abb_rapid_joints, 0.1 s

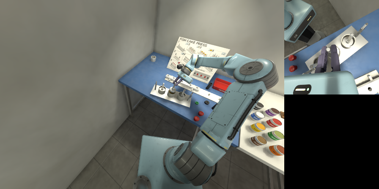R joints 39 52 52 88 -29 103 24, 521 24 153, -53 58 -62, 73 69 2, 11. Torso joints 507. Camera 14 194 637, 61 8 -79, 13 -99 0
MoveAbsJ [39.0,52.3,52.4,88.5,-28.9,103.5,23.7], vmax, fine, tool0;
g_MoveTo 10.8;
Set_torso [507.2];

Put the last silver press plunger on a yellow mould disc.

MoveAbsJ [39.0,52.3,52.3,88.6,-28.7,103.2,23.8], vmax, fine, tool0;
g_MoveTo 0.2;
